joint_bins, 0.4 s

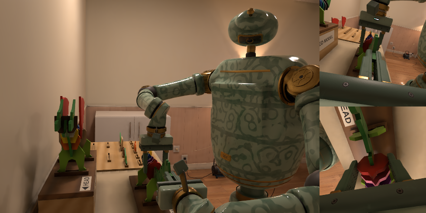R joints 83 20 -92 101 -137 104 -31, 430 -38 108, 1 0 -100, 98 -17 0, 57. L joints 37 35 -35 73 -75 101 -126, 462 144 160, -17 -98 1, -98 17 0, 6. Torso joints 330. Base. Camera 745 693 428, -40 -91 -12, -92 40 4

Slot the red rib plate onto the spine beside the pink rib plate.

126 128 127 127 127 126 128 109 128 128 128 128 128 128 128 0 128 128 128 128
